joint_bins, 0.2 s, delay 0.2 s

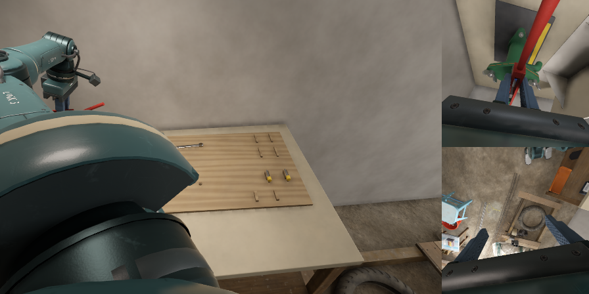R joints -4 119 19 109 122 -93 26, 357 -382 429, 0 0 -100, 0 100 0, 110. L joints 75 107 -88 42 -100 83 -93, 18 850 259, -33 19 -93, -49 -87 0, 18. Torso joints 480. Base. Head 54 40. Camera 79 69 617, 45 62 -64, 81 -58 0

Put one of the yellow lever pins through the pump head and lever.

128 128 128 128 128 128 128 255 128 128 128 127 128 128 128 77 128 128 128 128 128 128
